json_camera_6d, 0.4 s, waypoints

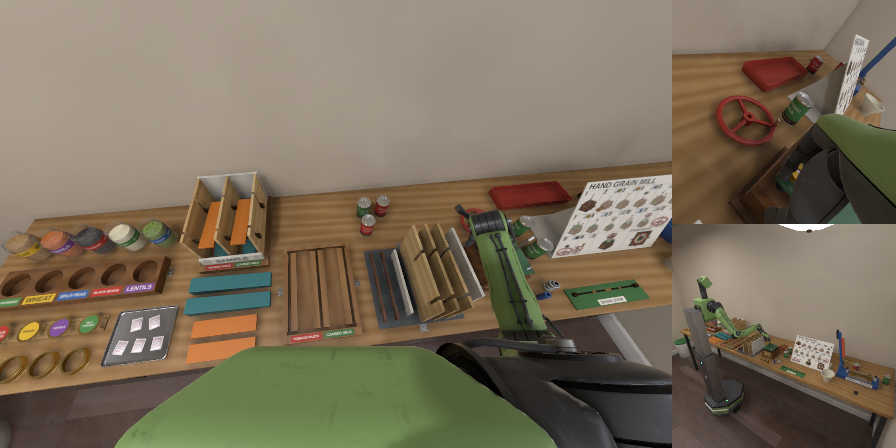R 467 58 754, 0 53 85, 91 -34 22, 18, tips 15 22 124, 16 69 126, 6 43 74, -10 40 66. Base. Head 0 58. Camera 803, 0 -53 -85
{"arm": {"position": [0.467, 0.058, 0.754], "rotation": [-0.407, -0.776, 0.483, 0.914, -0.344, 0.217], "gripper": 0.018, "thumb": [0.015, 0.022, 0.124], "index": [0.016, 0.069, 0.126], "middle": [0.006, 0.043, 0.074], "ring": [-0.010, 0.040, 0.066]}, "base": [0.000, 0.000, 0.000], "head": [0.000, 1.011]}

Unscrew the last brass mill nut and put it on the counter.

{"arm": {"position": [0.477, 0.075, 0.744], "rotation": [-0.299, -0.807, 0.510, 0.954, -0.252, 0.161], "gripper": 0.018, "thumb": [0.015, 0.023, 0.124], "index": [0.014, 0.070, 0.125], "middle": [0.006, 0.043, 0.074], "ring": [-0.010, 0.040, 0.066]}, "base": [0.000, 0.000, 0.000], "head": [0.000, 1.011]}
